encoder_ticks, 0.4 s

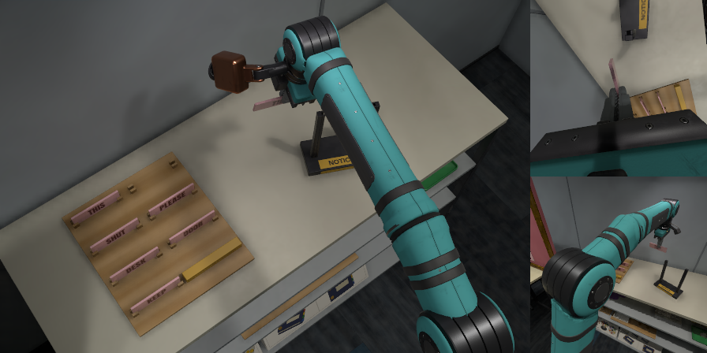R joints 21 13 72 4 82 -85, 792 -265 1077, 23 -2 -97, -87 43 -22, 4. Camera 281 356 2244, 31 -35 -89, -72 -70 2
2286,2200,2866,2088,2976,1079,4

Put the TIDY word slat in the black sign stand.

2380,2211,2843,2080,3098,1059,0
